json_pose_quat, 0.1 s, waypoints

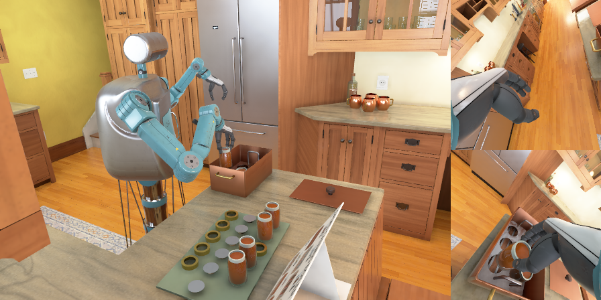R 365 -26 191, 0 0 -100, 63 78 0, 39, tips 15 18 125, 25 72 126, 5 72 125. L 326 474 322, 0 0 -100, -99 -15 0, 44, tips 15 -18 124, 24 -76 125, 6 -76 126. Base. Camera 408 -1462 735, -3 93 -36, 100 1 -5
{"right": {"position": [0.365, -0.026, 0.191], "rotation": [0.002, -0.332, -0.943, 0.001], "gripper": 0.039, "thumb": [0.015, 0.018, 0.125], "index": [0.025, 0.072, 0.126], "middle": [0.005, 0.072, 0.125]}, "left": {"position": [0.326, 0.474, 0.322], "rotation": [0.000, 0.757, -0.653, 0.000], "gripper": 0.044, "thumb": [0.015, -0.018, 0.124], "index": [0.024, -0.076, 0.125], "middle": [0.006, -0.076, 0.126]}, "base": [0.000, 0.000, 0.000]}

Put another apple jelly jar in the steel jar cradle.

{"right": {"position": [0.365, -0.026, 0.135], "rotation": [0.000, -0.326, -0.945, -0.001], "gripper": 0.025, "thumb": [0.018, 0.052, 0.114], "index": [0.022, 0.056, 0.121], "middle": [0.006, 0.056, 0.119]}, "left": {"rotation": [0.000, 0.756, -0.654, 0.000], "thumb": [0.015, -0.017, 0.124]}}
